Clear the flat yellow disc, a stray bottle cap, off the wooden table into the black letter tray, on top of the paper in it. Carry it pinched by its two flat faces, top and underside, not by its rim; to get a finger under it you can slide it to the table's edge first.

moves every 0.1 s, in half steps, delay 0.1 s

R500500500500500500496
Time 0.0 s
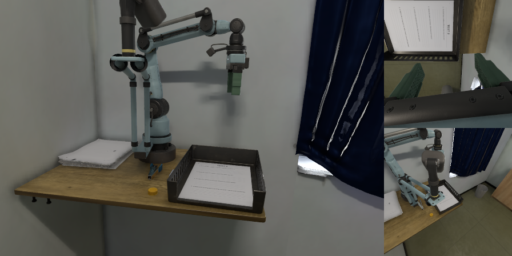C513 R536517476500600500499500600094

R497502495
R490508487500502503485
R480516471499504507500
R468524454497504510470
R455530438497506513500
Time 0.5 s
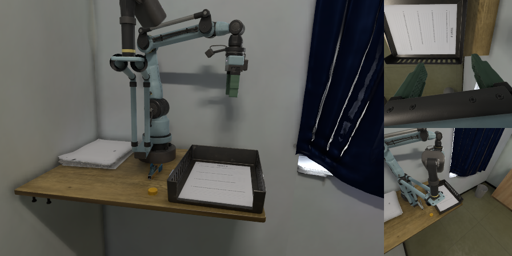C513 R533519471497600500501500600076

R447536426496506515481
R443542418496508517500
R441544417496508517491
R441542417495508516500
R443542415493508518500
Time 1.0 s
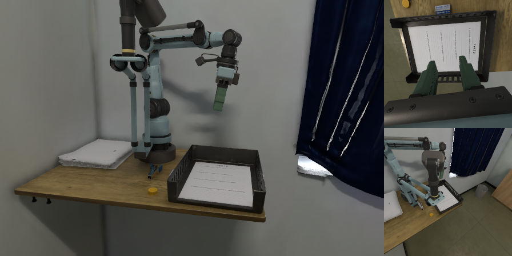C513 R519529451483599498507503600041

R443544415493508518500
R444544416493506518500
R445544415493506518500
R445544415493506518500
R444546413495508516500
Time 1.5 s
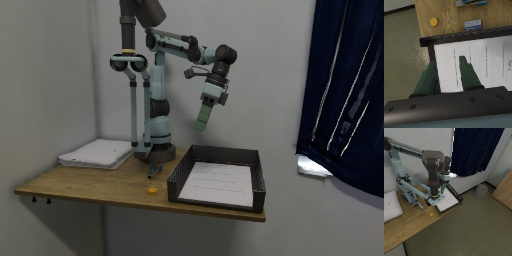C513 R504541429468595495513510599041

R444546413493508518500
R445544415492506517500
R447544416492506517500
R449548420492506517500
R453550428493506518500
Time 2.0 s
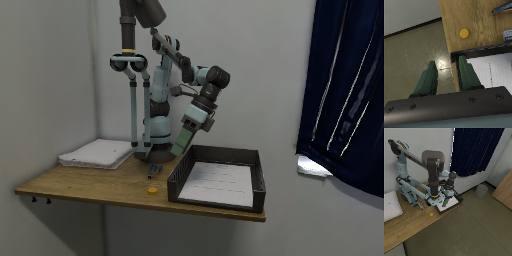C513 R489553407454588492517517597041

R460554445493504518500
R466560462491504518500
R475562480492504517500
R485556493494504513500
R490546500495504509500
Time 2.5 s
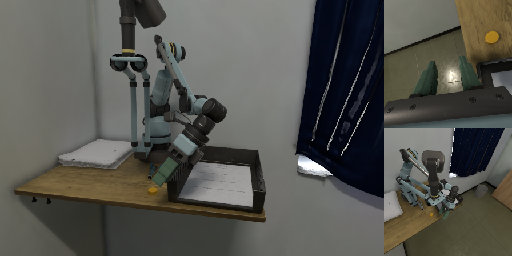C513 R480568396440580489518526595041

R493530502497502507500
R497516500
R500506500
hold
hold
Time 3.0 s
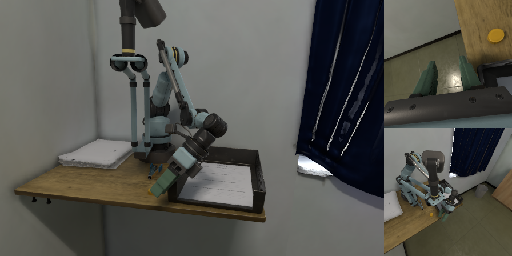C513 R479574397437577489518529594041

hold
R502500504
R502500510
R506500515
R508500522
R513500526
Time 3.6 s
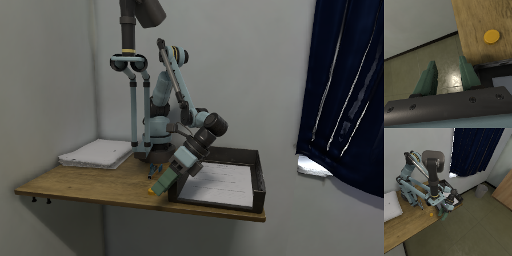C513 R480574399437577489518529594041

R517500529
R517500529
R516500528
R512500523
R510500516
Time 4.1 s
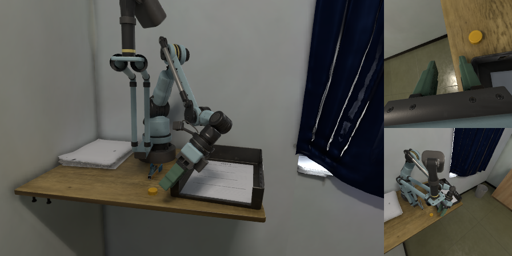C513 R484574406437577488518529594041

R505502509
hold
hold
hold
R498490496503500500503
R495478493506498499514
